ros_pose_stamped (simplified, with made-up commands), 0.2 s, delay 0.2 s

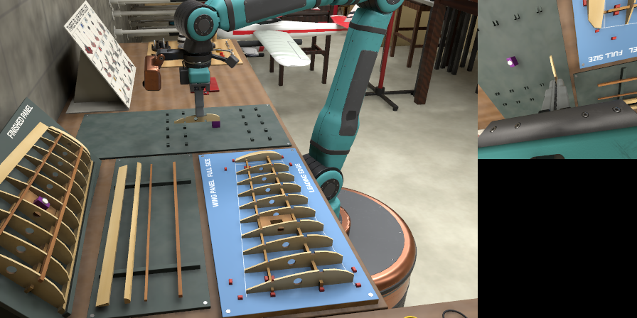R 436 111 92, 0 -1 -100, 4 100 -1, 2. Camera 536 1162 538, -16 -86 -49, -98 19 0
pose: {position: {x: 0.4360, y: 0.1111, z: 0.0924}, orientation: {x: 0.021, y: 1.000, z: -0.004, w: 0.002}}
gripper: {position: 0.0020}

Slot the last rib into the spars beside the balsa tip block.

pose: {position: {x: 0.3569, y: 0.1894, z: 0.0926}, orientation: {x: 0.021, y: 1.000, z: 0.001, w: 0.001}}
gripper: {position: 0.0005}
